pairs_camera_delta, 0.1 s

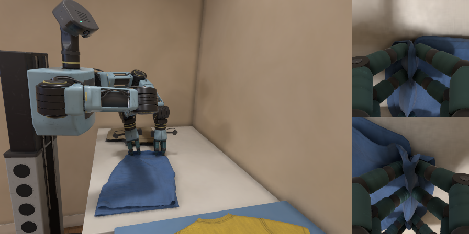R -208 185 1090, 14 95 28, -22 -24 95, 4, tips 18 -11 128, 19 9 128, -19 8 128, -19 -7 127. L -87 189 1115, -6 97 23, 22 24 -95, 4, tips 18 11 128, 19 -9 128, -19 -9 128, -19 9 128. Base. Camera 492, 7 -96 -26

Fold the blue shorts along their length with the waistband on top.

R: position x=+0 y=+3 z=-3 rotation rx=-0.1 ry=-0.1 rz=+0.0 grip=-4 thumb thumb_x=+0 thumb_y=+16 thumb_z=-8 index index_x=+0 index_y=-25 index_z=-15 middle middle_x=+0 middle_y=-24 middle_z=-14 ring ring_x=+0 ring_y=+24 ring_z=-15 | L: position x=+1 y=+3 z=-1 rotation rx=+0.0 ry=+0.0 rz=+0.0 grip=-4 thumb thumb_x=+0 thumb_y=-17 thumb_z=-8 index index_x=+0 index_y=+25 index_z=-16 middle middle_x=+0 middle_y=+25 middle_z=-16 ring ring_x=+0 ring_y=-26 ring_z=-16 | base forward=+0 left=+0 turn_left=+0.0
